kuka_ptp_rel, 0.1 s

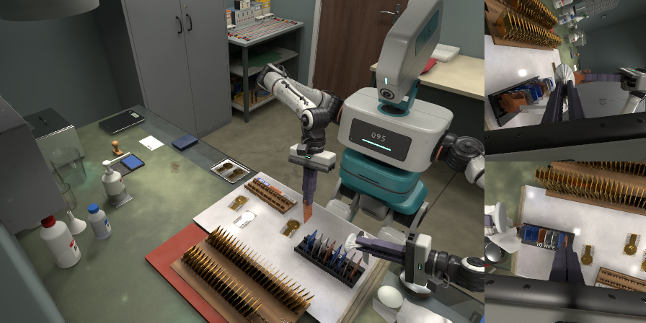R joints 128 26 -106 97 116 -76 64, 472 -55 228, 19 14 -97, 6 -99 -13, 1. L joints 66 64 -66 95 150 -57 9, 495 138 200, 12 -96 -26, -6 -27 96, 10. Torso joints 251. Base. Camera 1140 313 942, -57 -55 -60, -68 73 -3

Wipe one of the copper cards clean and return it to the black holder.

R: PTP_REL {A1 -1.34, A2 -1.74, A3 -1.92, A4 1.38, A5 -2.56, A6 1.71, A7 2.91}
R: GRIP(0.0)
L: PTP_REL {A1 -0.02, A2 -0.09, A3 -0.08, A4 0.06, A5 -0.14, A6 0.15, A7 0.03}
L: GRIP(0.0)
SET_torso({t1 1.1})
